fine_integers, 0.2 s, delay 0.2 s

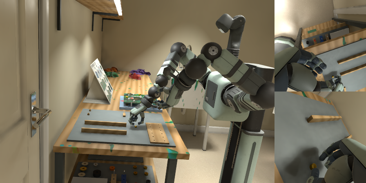R 521 31 22, 1 0 -100, 94 34 0, 11, tips 15 23 90, 14 56 91, 6 36 62, -9 34 55. L 473 335 267, 56 -79 -24, 14 -19 97, 25, tips 12 -21 105, 18 -58 106, 4 -58 106, -10 -58 102. Base. Camera 622 1201 500, -8 -97 -24, -99 5 9
52065,3071,2163,18025,25683,51,1098,1470,2269,8997,1438,5629,9111,565,3626,6172,-881,3409,5527,47272,33538,26747,17468,5616,4342,2486,1206,-2054,10459,1791,-5803,10553,380,-5796,10565,-1016,-5837,10240,0,0,0

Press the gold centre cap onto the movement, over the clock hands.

52230,2991,808,18027,25686,45,351,1473,2781,9024,1560,5008,9144,566,3710,6101,-883,3394,5473,47304,33546,26721,17475,5620,4339,2494,1218,-2033,10461,1841,-5761,10552,383,-5803,10562,-1013,-5832,10237,-1,-4,-2
